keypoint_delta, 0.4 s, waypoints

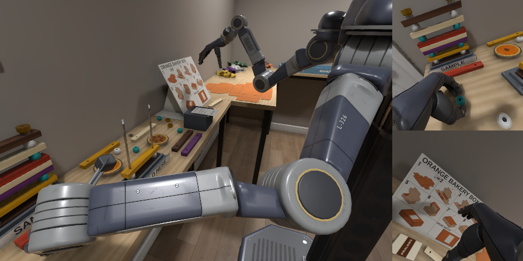R 79 159 1122, -7 99 7, -91 -10 41, 96, tips 15 -12 123, 21 106 124, 4 106 125, -13 107 122, -28 104 102. L -237 392 282, 9 94 33, 97 0 -26, 29, tips 15 -27 124, 24 -71 126, 6 -70 125, -10 -40 65, -21 -39 59. Base. Camera 412, 1 44 90, 100 -2 0

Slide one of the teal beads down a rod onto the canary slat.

R500500500t500500500i500500500m500500500r500500500 L500503501495501502505501499t499496500i500508500m500507500r500500501l500500501 B500500500
